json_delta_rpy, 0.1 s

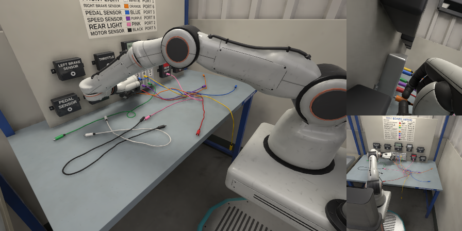R 837 -9 49, 32 -53 -79, -5 -84 54, 0, tips 25 53 154, 26 79 156, 9 64 88, -14 62 79, -31 60 71. Base. Camera 85 503 422, 57 -64 -52, -76 -65 -2

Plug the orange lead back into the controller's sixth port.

{"arm": {"thumb": {"thumb_x": 0.6, "thumb_y": 2.1, "thumb_z": -1.0}, "index": {"index_x": 1.0, "index_y": -1.9, "index_z": -2.0}}}
